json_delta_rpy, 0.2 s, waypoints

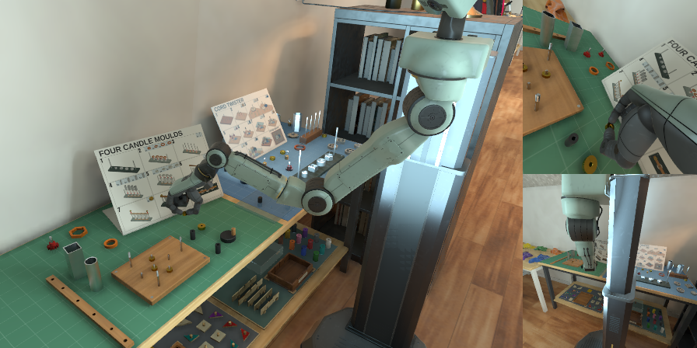R 380 -644 62, -1 0 -100, 44 -90 -1, 4, tips 22 39 128, 24 70 131, 8 54 76, -14 51 68. Base. Camera 1165 164 821, -74 -47 -47, -55 83 3

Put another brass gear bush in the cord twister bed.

{"arm": {"position": {"x": 53.6, "y": 5.7, "z": 5.8}, "rotation": {"roll": -0.3, "pitch": -0.4, "yaw": 4.5}, "grip": 0.00, "thumb": {"thumb_x": 1.2, "thumb_y": 5.2, "thumb_z": -2.1}, "index": {"index_x": 1.0, "index_y": -6.8, "index_z": -3.3}, "middle": {"middle_x": 0.0, "middle_y": -0.8, "middle_z": 0.5}, "ring": {"ring_x": 0.1, "ring_y": -0.8, "ring_z": 0.4}}, "base": {"forward": 0.1, "left": 0.0, "turn_left": 0.0}}
